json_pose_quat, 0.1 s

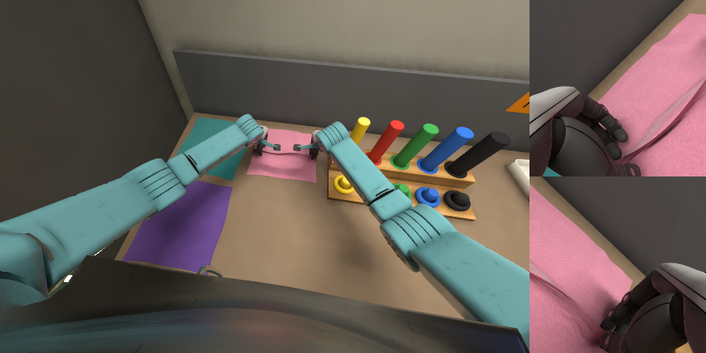R 608 -95 829, 0 0 -100, 100 -3 0, 0, tips 14 36 124, 21 49 125, 4 51 124. L 616 98 815, 0 0 -100, -100 3 0, 21, tips 15 -28 125, 21 -70 125, 4 -58 126. Base. Head 9 57. Camera 116 10 1413, 53 8 -84, 15 -99 0
{"right": {"position": [0.608, -0.095, 0.829], "rotation": [0.001, -0.717, -0.697, -0.002], "gripper": 0.000, "thumb": [0.014, 0.036, 0.124], "index": [0.021, 0.049, 0.125], "middle": [0.004, 0.051, 0.124]}, "left": {"position": [0.616, 0.098, 0.815], "rotation": [0.000, 0.696, -0.718, 0.000], "gripper": 0.021, "thumb": [0.015, -0.028, 0.125], "index": [0.021, -0.070, 0.125], "middle": [0.004, -0.058, 0.126]}, "base": [0.000, 0.000, 0.000], "head": [0.149, 1.001]}

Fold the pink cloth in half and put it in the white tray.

{"right": {"thumb": [0.016, 0.043, 0.122], "index": [0.020, 0.043, 0.122]}, "left": {"position": [0.616, 0.099, 0.814], "gripper": 0.018, "thumb": [0.015, -0.028, 0.124], "middle": [0.004, -0.052, 0.126]}, "head": [0.147, 1.001]}
